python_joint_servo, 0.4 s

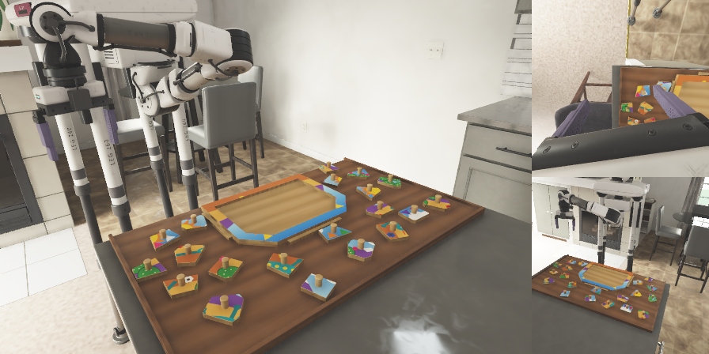R joints -6 110 71 111 64 99 70, 482 -338 1151, 0 0 -100, 0 100 0, 110. Torso joints 687. Base. Camera 1187 -600 1358, -60 69 -40, 77 64 -4
arm.servo_j([-0.112, 1.925, 1.245, 1.941, 1.118, 1.725, 1.218])
arm.gripper.move(0.110)
torso.move(0.687)
base.move(0.000, 0.000, 0.000)

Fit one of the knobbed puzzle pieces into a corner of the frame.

arm.servo_j([-0.111, 1.924, 1.247, 1.939, 1.119, 1.725, 1.220])
base.move(0.033, 0.071, -0.096)
